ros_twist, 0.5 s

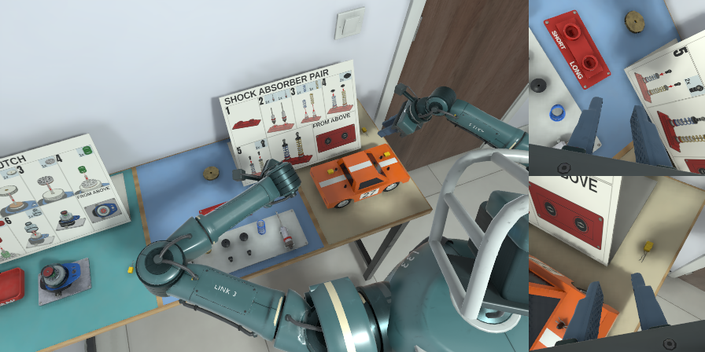R 606 -166 915, 36 39 -84, 74 -67 0, 32. L 463 267 981, 48 21 -85, 76 -58 29, 32. Base. Camera -38 327 1832, 53 -8 -85, -23 -97 -5

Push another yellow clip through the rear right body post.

right_twist: {linear: {x: 0.064, y: 0.002, z: -0.023}, angular: {x: -0.02, y: 0.04, z: -0.82}}
right_gripper: {position: 0.032}
left_twist: {linear: {x: -0.078, y: 0.264, z: -0.018}, angular: {x: 0.40, y: 0.03, z: -0.83}}
left_gripper: {position: 0.032}
cmd_vel: {linear: {x: 0.000, y: 0.000}, angular: {z: 0.000}}
